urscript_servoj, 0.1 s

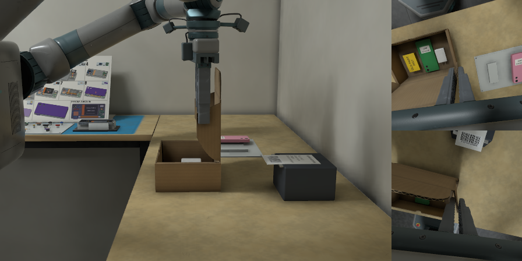R joints 129 18 -119 93 -53 76 52, 595 -68 170, 0 0 -100, 16 -99 0, 9. L joints 121 33 -105 100 115 -89 61, 582 164 171, 0 0 -100, 4 100 0, 9. Torso joints 542. Base. Camera 619 -1018 335, -4 98 -20, 100 4 0
servoj([2.2567, 0.3154, -2.0736, 1.6176, -0.9240, 1.3350, 0.8992]) # right
rq_move(237) # right
servoj([2.1130, 0.5825, -1.8272, 1.7429, 2.0104, -1.5526, 1.0571]) # left
rq_move(238) # left
set_torso([0.542])
set_base([0.000, 0.000, 0.0000])

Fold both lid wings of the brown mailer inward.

servoj([2.3417, 0.2767, -2.1542, 1.7160, -0.9222, 1.1912, 1.3656]) # right
rq_move(238) # right
servoj([2.1676, 0.5687, -1.8812, 1.8387, 1.9753, -1.4527, 1.5467]) # left
set_base([0.000, 0.000, 0.0002])
